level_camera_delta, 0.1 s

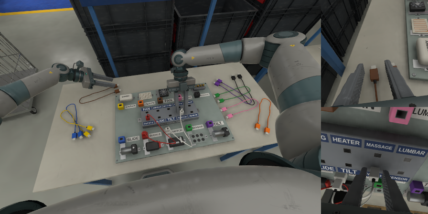R 111 585 354, 9 86 -51, 98 1 19, 33. L -305 604 568, 71 62 34, 43 0 -90, 45. Base. Head -11 57. Camera 645, 0 84 54, 100 0 0

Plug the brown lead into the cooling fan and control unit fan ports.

R500500500500500500500 L500501500 B500500500
